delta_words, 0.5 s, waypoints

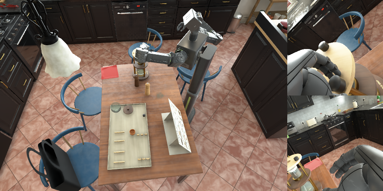R 378 1068 1621, -53 50 -68, -79 0 62, 27, tips 13 20 105, 18 59 106, 3 59 106, -11 60 102, -23 61 92. L 4 1172 1331, 1 100 -2, 16 -2 -99, 30, tips 12 -18 104, 20 -61 105, 5 -61 105, -8 -36 50, -18 -34 45. Base. Camera 1516, 0 81 58, 100 0 0

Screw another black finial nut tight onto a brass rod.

R left 1 near 1 tipaway 0t500500500r500499500l500500500 L left 3 up 2 away 2 ccw 64 tipleft 1 close 1t500499500i500501500m500500500r499500503l500501503 B500500500
